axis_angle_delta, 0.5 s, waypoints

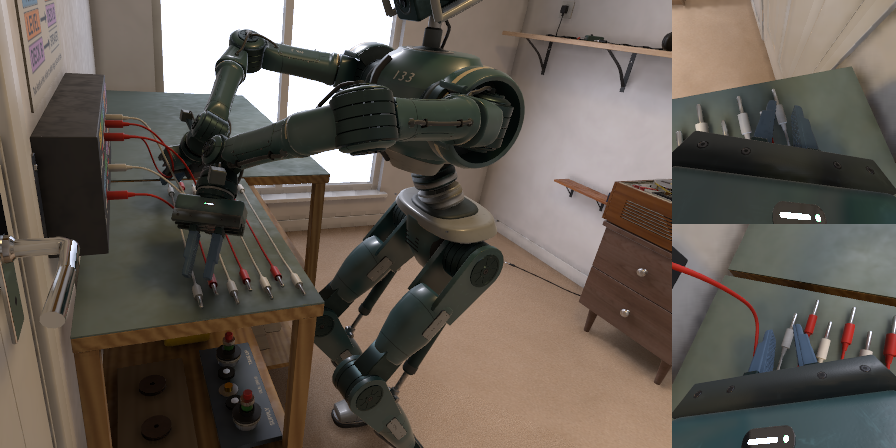R 541 -208 45, 32 -62 -71, -89 -46 0, 26. L 547 228 44, 32 63 -71, 89 -45 0, 22. Base. Camera 647 913 448, -40 -82 -41, -91 39 11

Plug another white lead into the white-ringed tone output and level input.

right position: 0.0 0.1 -2.2; rotation: 0.00 0.00 -1.00 9.8
left position: 0.1 0.0 -2.1; rotation: 0.00 0.00 1.00 15.8
base: 0.0 0.0 0.0
